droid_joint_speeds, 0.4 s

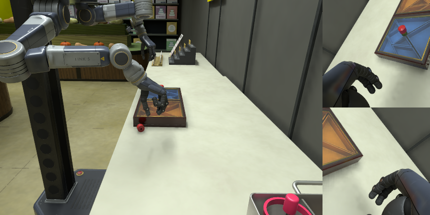R joints 87 66 -96 101 72 -53 -12, 457 -331 127, 1 -1 -100, 91 42 0, 24, tips 15 27 125, 25 68 127, 7 64 125, -10 40 65, -21 39 58. L joints -2 96 103 104 -71 -100 -137, 374 395 200, -7 5 -100, -81 58 8, 39, tips 15 -20 124, 24 -73 125, 6 -74 125, -10 -40 66, -22 -39 59. Torso joints 632. Base. Camera 502 -1108 445, -2 93 -36, 100 3 1

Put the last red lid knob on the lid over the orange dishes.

[0.09, -0.27, -0.33, 0.40, -0.86, -0.01, 0.67, 0.60, 0.000, 0.000, 0.000, 0.003, 0.007, 0.000, 0.000, 0.000, 0.000, 0.000, 0.000, 0.003, 0.001, -0.001, 0.001, 0.00, 0.00, 0.00, 0.01, 0.00, 0.00, -0.01, 0.59, 0.000, 0.000, 0.000, 0.000, 0.000, 0.000, 0.000, 0.000, 0.000, 0.000, 0.000, 0.000, 0.000, 0.000, 0.000, 0.000, 0.000, 0.000, 0.000]
